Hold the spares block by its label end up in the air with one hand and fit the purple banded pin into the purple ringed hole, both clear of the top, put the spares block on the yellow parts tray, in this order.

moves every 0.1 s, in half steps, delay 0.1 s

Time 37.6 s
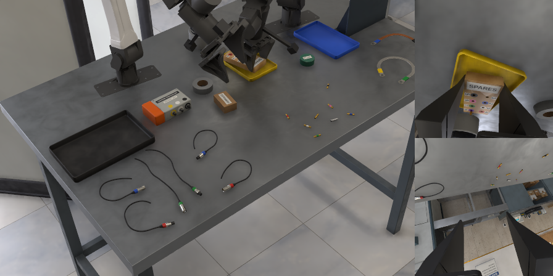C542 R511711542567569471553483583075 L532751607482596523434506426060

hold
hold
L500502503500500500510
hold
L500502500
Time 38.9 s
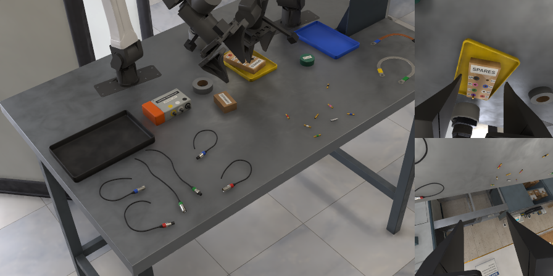C542 R511711542567569471553483583075 L532737606482595523433505426075

L509452485501500502500
L506470488
L504486495
hold
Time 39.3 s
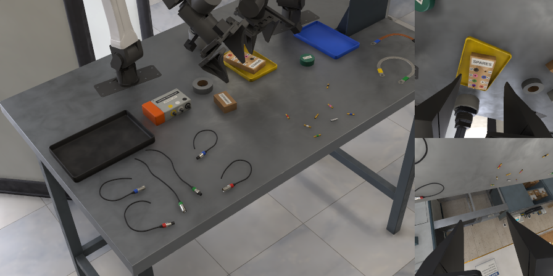C542 R511711542567569471553483583075 L533731604481595524434505425075

hold
hold
hold
hold
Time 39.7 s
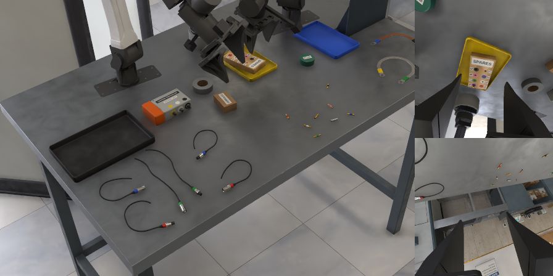C542 R511711542567569471553483583075 L534731604481595524434505425075

hold
hold
hold
hold
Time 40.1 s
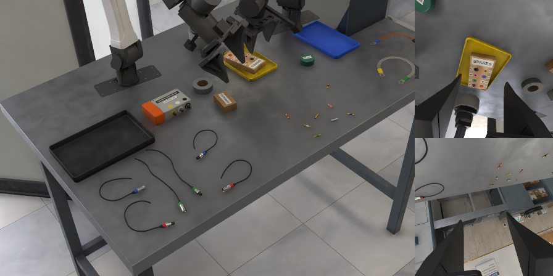C542 R511711542567569471553483583075 L534731604481595524434505425075

done
